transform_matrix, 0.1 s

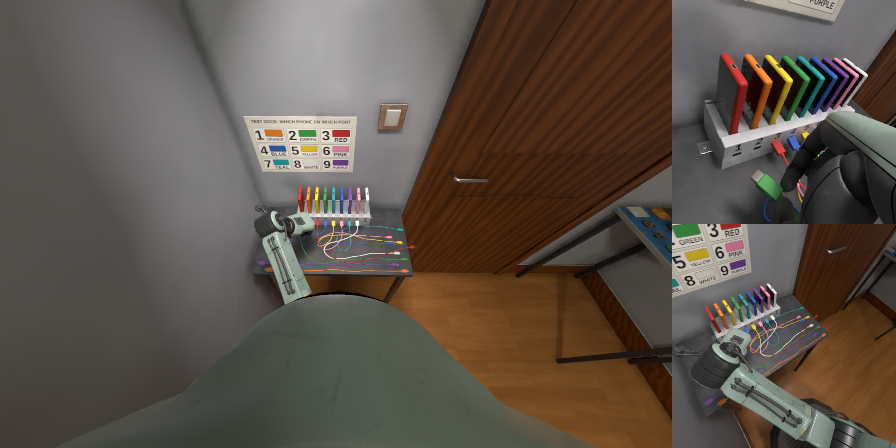R 602 165 876, 15 20 -97, 62 -78 -6, 1, tips 22 41 129, 24 69 131, 8 54 76, -13 51 68. Base. Camera 102 1 1644, 58 1 -82, 2 -100 0
matrix: 0.769 0.622 0.148 0.602 0.593 -0.781 0.197 0.165 0.238 -0.064 -0.969 0.876; gripper: 0.001; thumb: 0.022 0.041 0.129; index: 0.024 0.069 0.131; middle: 0.008 0.054 0.076; ring: -0.013 0.051 0.068
base: 0.000 0.000 0.000

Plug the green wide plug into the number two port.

matrix: 0.848 0.500 0.175 0.612 0.473 -0.864 0.173 0.156 0.238 -0.064 -0.969 0.866; gripper: 0.000; thumb: 0.023 0.049 0.126; index: 0.025 0.062 0.127
